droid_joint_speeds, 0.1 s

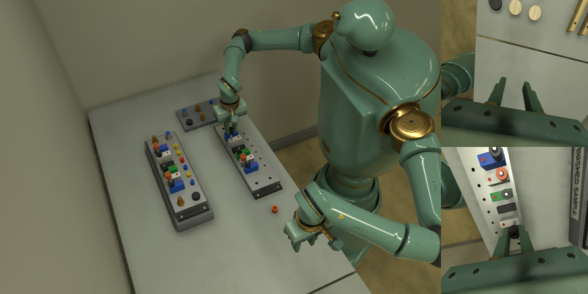R joints 84 40 -79 109 118 -116 10, 464 -165 920, 0 0 -100, 99 11 0, 19. L joints 78 73 -61 116 132 -125 2, 424 367 983, 0 0 -100, 99 11 0, 36. Torso joints 291. Camera 722 759 1920, -15 -64 -75, -96 28 -5

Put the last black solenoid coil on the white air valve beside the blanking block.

[-0.07, 0.02, 0.01, -0.02, -0.08, 0.04, -0.06, 1.00, 0.00, 0.00, 0.00, 0.00, 0.00, 0.00, 0.01, 0.67, 0.000]
